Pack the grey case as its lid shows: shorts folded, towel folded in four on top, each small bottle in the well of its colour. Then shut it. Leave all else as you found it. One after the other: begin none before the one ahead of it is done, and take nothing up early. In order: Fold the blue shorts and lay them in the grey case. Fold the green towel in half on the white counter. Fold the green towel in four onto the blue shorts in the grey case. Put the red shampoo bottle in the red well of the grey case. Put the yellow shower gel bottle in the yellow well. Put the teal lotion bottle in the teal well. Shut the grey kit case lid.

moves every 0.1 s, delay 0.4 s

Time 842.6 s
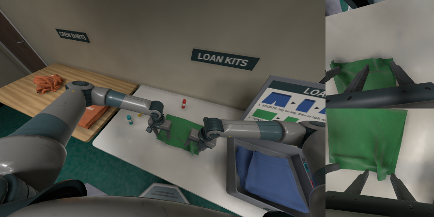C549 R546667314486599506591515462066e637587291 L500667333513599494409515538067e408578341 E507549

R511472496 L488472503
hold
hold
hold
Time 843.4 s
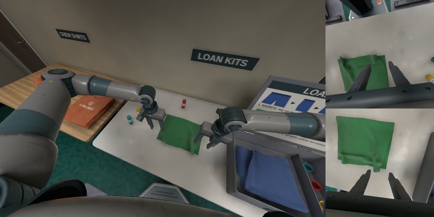C549 R554648312486599506592515464061e645575287 L492648336514599495408515536060e399566340 E507549

R499499499
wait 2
R500502516497500499500 L503502498503500501500
R500504534495500498500 L507504497505500502503
R501506549493499498500 L511506497507500502500
R502506552492499498503 L512507498508499502500
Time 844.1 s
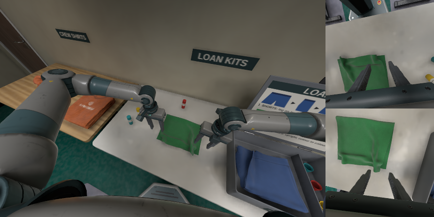C549 R554648312486599505592515464061e645575287 L492648336514599495408515536060e399566340 E507549

R502506551492499498500 L512507497508499502500
R502505551493500497500e473497530 L512506495508499502500
R502505551493500497500e472496530 L512505495508500503500
R502505551493500497500 L512505496509500503503e526504507
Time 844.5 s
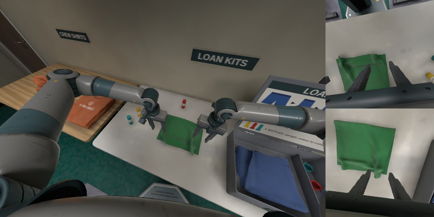C549 R554650325488599498593510464064e640574294 L495650336512599502408510537063e404567342 E507549

R502506551493500498500 L512506497509500502500e526504506
R500506549494500498500 L513507496508499502500e525504506
R494512539496500498500 L518512494
R486518527 L525517492
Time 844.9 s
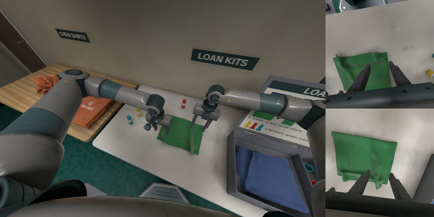C549 R555652343491599488593504463064e631573304 L499652335508599511407504537066e412569344 E507549

R481523518 L530522491501500500500
R479525515 L531524491
R478524515 L531525491
R478525514 L531525491
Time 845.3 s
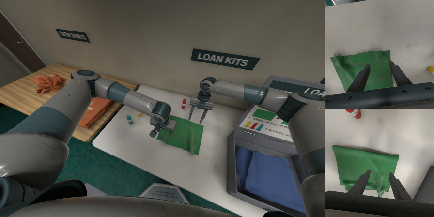C549 R554656358493598481593500463064e619574312 L505656333506598518407500536066e422572345 E507549

R478525515 L531525490e533521496
R480524514 L530524491e530518496
R485521509 L521520493
R493517504 L510517496
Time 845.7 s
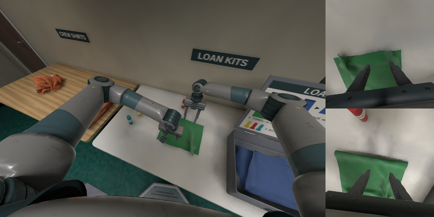C549 R548664363493598481593500463064e612578316 L515664331506598518407499536066e431578345 E507549

R498514501 L502514498
R500513499 L499514499
R499513499 L499514499
R499513499 L499513499
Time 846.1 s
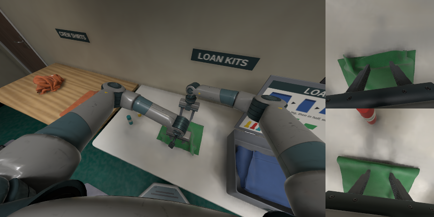C549 R541673367493598481593500463064e602584319 L524673328506598518407499536066e443586343 E507549

R499509499 L500508500500500500497
hold
R500503499500499500503
R501503499500499500503
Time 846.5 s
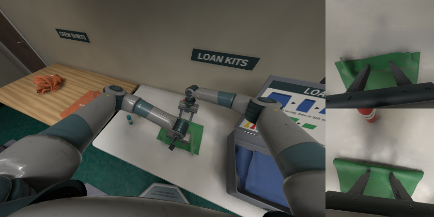C549 R541678367493598482593500463063e601586319 L524678328506598518407499536066e443589342 E507549

hold
R500502499
L499502500500500500503
hold
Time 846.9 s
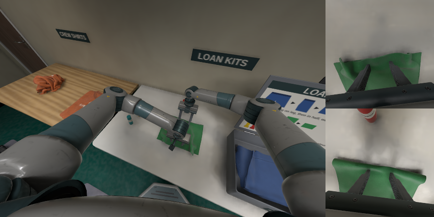C549 R541678368493598482593500464065e600587320 L524678328506598518407499536063e443590343 E507549

hold
L499502499501500500497
hold
R500503499 L500504499
R500504499 L501505499
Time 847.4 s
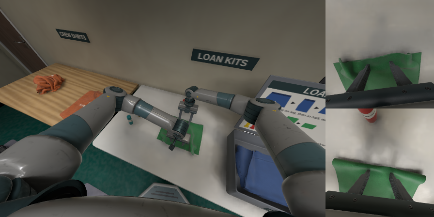C549 R541678368493598482593500464065e600587320 L524678328507598518407500536066e443589343 E507549

R500504499500500500493 L501504499500500500495
hold
hold
hold
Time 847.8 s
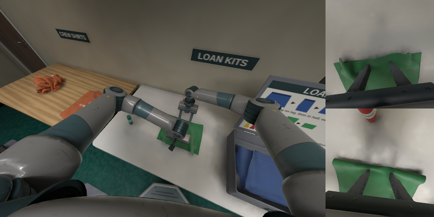C549 R541678368493598482593500464065e600587320 L525678328507598519407499536063e443590343 E507549

R500504498499500500493 L500504499500500500494
hold
R500504498499500500494 L499504499500500500493
hold
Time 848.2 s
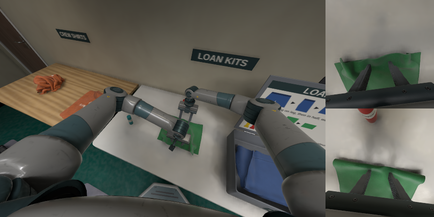C549 R541678368493598482593500464058e600587320 L525678329507598519407500536058e443590343 E507549

R500504498500500499493 L499504499500500500494
hold
R501504498500500499493 L499504499499500500493
hold
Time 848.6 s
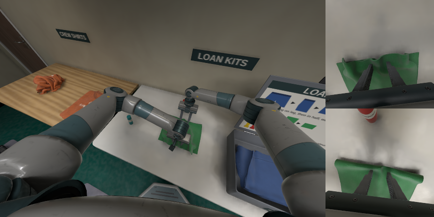C549 R541678368493598481593500464047e600587320 L525678328507598519407500536046e443590343 E507549

R501504498500500500494 L499504499500500501493
L499504499500500501500
R500504498500500500493 L499504499500500501493
hold
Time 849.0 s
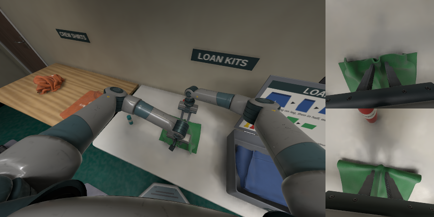C549 R541678368493598482593500464034e600587320 L525678328507598519407500536035e443590343 E507549

R500504498499500500492 L499504499500500500493
hold
R500504498499500500493 L499504499500500500492
hold
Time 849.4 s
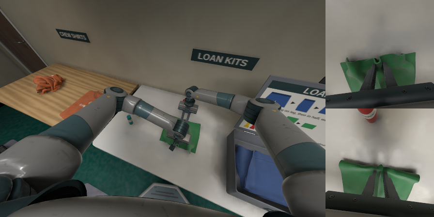C549 R541678368493598482593500464023e600587320 L525678328507598519407499536023e443590343 E507549

R500504498500500500494 L499504499500500500493
R500504498500500500494 L498504499500500500493
hold
hold
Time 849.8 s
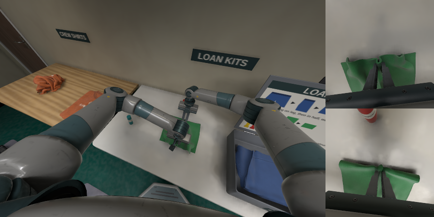C549 R541678368493598481593500464012e600587320 L525678328507598519407500536014e443590343 E507549

hold
R501504498500500499490
hold
hold
hold
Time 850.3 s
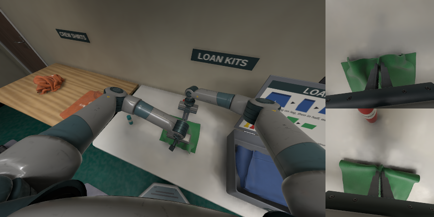C549 R541678368493598482593500464006e600587320 L525678328507598519407500536008e443590343 E507549

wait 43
R501497498 L498497500
R501489498 L498490500
R500483498 L499483500e500487505
R499477499 L499477499
R499469500 L500470499
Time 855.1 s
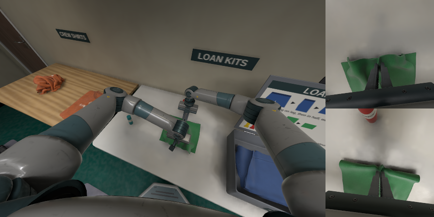C549 R541678368493598482593500464005e600587320 L525678328507598519407500536008e443590343 E507549

R501463501 L500464500
R501459502 L501460502
R501458503 L501458503e500472507
R500458503 L502458503e500471507
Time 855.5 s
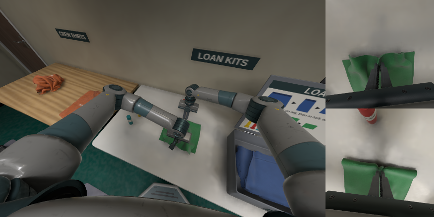C549 R541673367493598482593500464005e602583319 L525672328507598519407500536008e443585343 E507549

R501457503 L501458503e501471506
R501458503 L501458503e501472505
R501458502 L501458503e499472505
R501457503 L501458503e499473504
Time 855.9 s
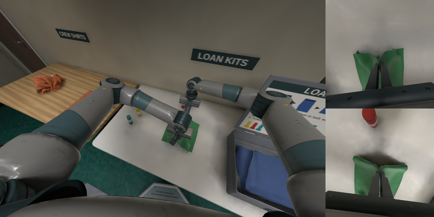C549 R542659369493598482593500464005e605575321 L525659329507598519407500536008e443576346 E507549

R501458502 L501459502e500474503
R500457503 L501458503e498472503
R500458503 L501458503
R500457503 L501458503
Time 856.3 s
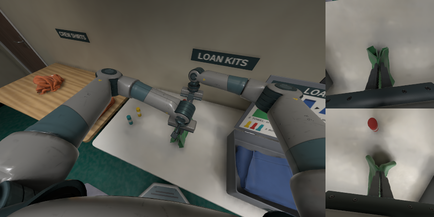C549 R542647370493598482593500464005e606570321 L526647330507598519407500536008e443569347 E507549

R500460502 L501460502
R500472501 L500472501
R500485500
hold
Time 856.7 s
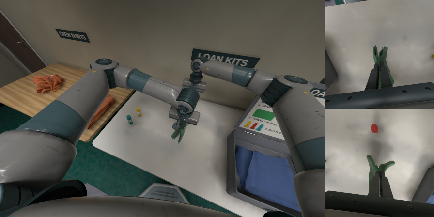C549 R543631371493598482593500464005e606560322 L526631332507598519407500536008e443556349 E507549

hold
L500499499
hold
hold
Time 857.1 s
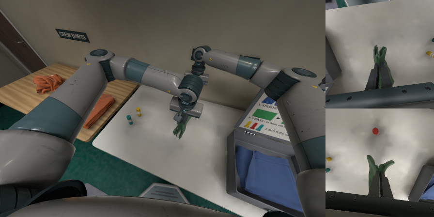C549 R543622372493598482593500464005e606556323 L527622332507598519407500536008e443552349 E507549

hold
hold
hold
hold
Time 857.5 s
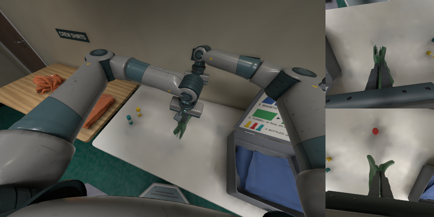C549 R543622372493598482593499464005e606556322 L527622332507598519407499536008e443552349 E507549

hold
hold
hold
hold
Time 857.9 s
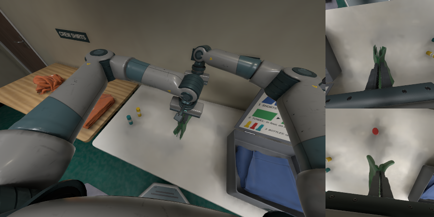C549 R543622372493598482593499464005e606556322 L527622332507598519407499536008e443552349 E507549

hold
hold
hold
hold
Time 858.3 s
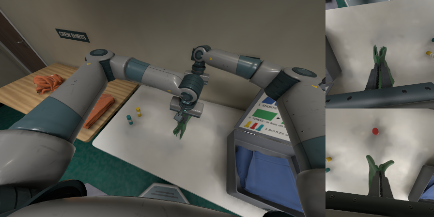C549 R543622372493598482593499464005e606556322 L527622332507598519407499536008e443552349 E507549

R504495494500506500500 L497496500500506500500
R508492490500512500500 L494492501500512500500
R512489487500516501500 L492489501500516500500
R513488485500517501500 L492488500500517500500
R514488485500518500500 L492489501500518500500
R514489485500518500500 L492489502500518500500
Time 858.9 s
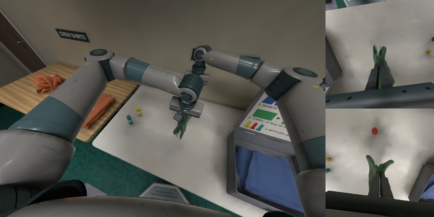C549 R544621371493598482591499459005e609556321 L526621333508598518409499541007e441551348 E507549

R513489486499518500500 L492489501499518500500
R513489486499518500500 L492489501499517500500
R513488486499518500500 L492489501500517500500
R514489485500518500500 L493489501500517500500
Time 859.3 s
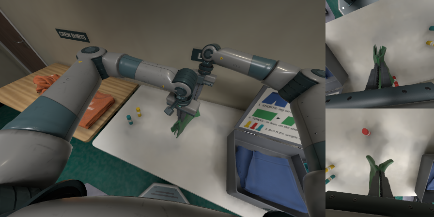C549 R549617366489598485581500441005e617555317 L524618334511598516420499559007e435549349 E507549

R514492482500517500500 L498491500500517500500e490495499
R515494479500517500500 L503494500500517500500e497495499
R516496476500516500500e524496479 L507497499500517500500e501499500
R517497475500517500500 L509497499500517500500
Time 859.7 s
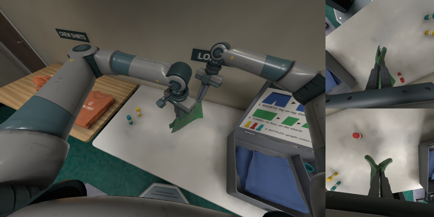C549 R554614362485598487566500425005e625553311 L521614334514598513433500575007e430547348 E507549

R516496475500517500500 L509497499500517500500
R516497475499517500500 L508497499500517500500
R516497476499517500500 L508497499500517500500
R516497476499516500500 L508497498500516499500
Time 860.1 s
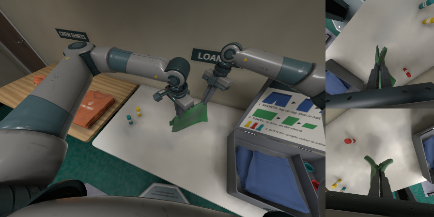C549 R559612355483598491550500414005e633552304 L523613334517598510450500587007e430546348 E507549

R516497476500516500500 L508497499500516499500
R516496475500517500500 L508497498500516500500
R516496476500517500500 L508497498500517500500
R516496476500517500500 L508497498500517500500
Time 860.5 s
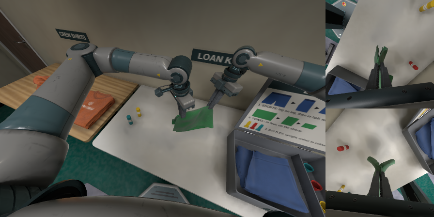C549 R565612346482598494532500405005e641552295 L526612335518598506468500595007e431547348 E507549

R517497476500517500500 L508497499500517500500
R515497477500516500500 L507497499500516500500
R510497483499511500500 L505498499500511500500
hold
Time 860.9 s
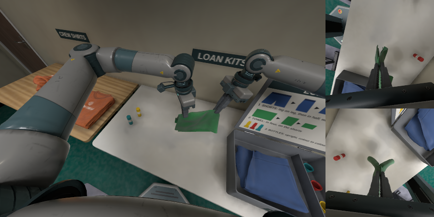C549 R571611339481598498513500401005e649551285 L529611334519598503487500599007e433547349 E507549

R500499497
R499499499500501500500 L498499500
hold
hold
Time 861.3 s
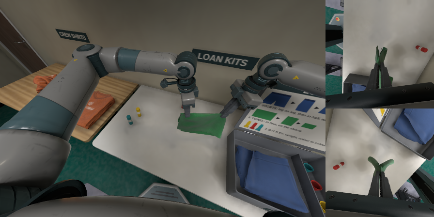C549 R575611333480598500498500400005e653551278 L531611334519598500502500600007e435548349 E507549

hold
R499499499
L498499499
hold
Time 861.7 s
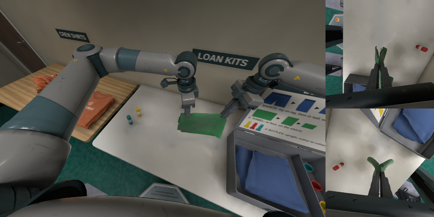C549 R576611332480598500498500400005e653551277 L532611334519598499502500600007e435548349 E507549

hold
hold
hold
hold
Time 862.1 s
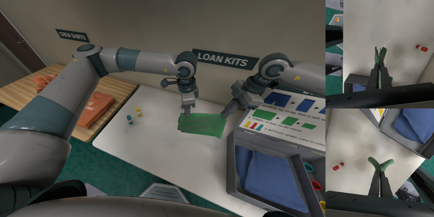C549 R575611332480598500498500400005e653551277 L531611334519598500502500600007e435548349 E507549

hold
B500499499
B499493494
B497481484
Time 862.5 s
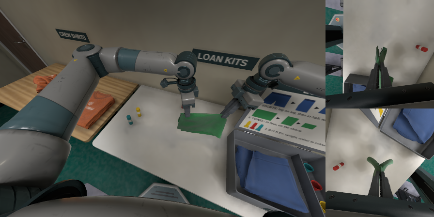C549 R575611332480598500498500400005e653551277 L531611334519598500502500600007e435548349 E507549

B495468473
B493457463
B491448455
B489441449
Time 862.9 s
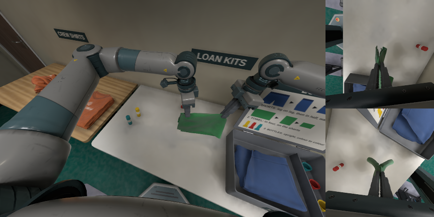C549 R576610332481598500498500400005e656551277 L532611334520598499502500600007e437548348 E507549

B489438447
B489438447
B489441448
B490446453
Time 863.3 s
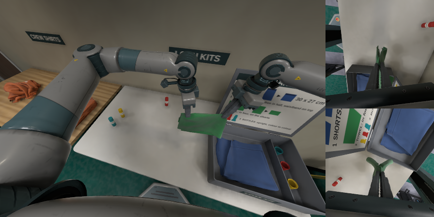C549 R576611332480598500498500400005e650551280 L532611334519598499502500600007e430548348 E507549

B492455460
B494465469
B496477479
hold
